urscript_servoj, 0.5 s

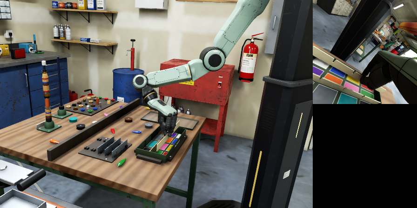R joints -59 22 52 30 -111 -146, 197 370 78, -19 2 -98, -89 -41 17, 0, tips 20 47 148, 22 62 150, 8 54 76, -14 52 67. Torso joints 815. Base. Camera -627 1018 562, 78 -54 -32, -56 -83 5
servoj([-1.0255, 0.3920, 0.9148, 0.5299, -1.9436, -2.5426])
rq_move(255)
set_thumb([0.020, 0.047, 0.148])
set_index([0.022, 0.062, 0.150])
set_middle([0.008, 0.054, 0.076])
set_ring([-0.014, 0.052, 0.067])
set_torso([0.815])
set_base([0.000, 0.000, 0.0000])

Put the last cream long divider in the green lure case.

servoj([-1.0370, 0.4305, 0.8159, 0.5188, -1.9080, -2.5588])
set_thumb([0.022, 0.059, 0.144])
set_index([0.024, 0.050, 0.145])
set_middle([0.008, 0.053, 0.076])
